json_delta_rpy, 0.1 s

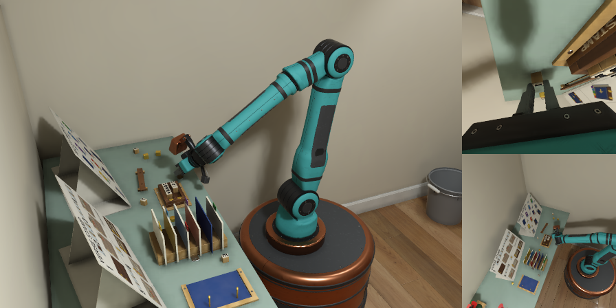R 514 -163 30, 30 -66 -69, 91 42 0, 19. Camera 983 1247 960, -38 -78 -50, -90 44 -1

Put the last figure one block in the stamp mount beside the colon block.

{"arm": {"position": {"x": 0.3, "y": 0.4, "z": 8.9}, "rotation": {"roll": 0.0, "pitch": 0.0, "yaw": 0.2}, "grip": 0.00}}
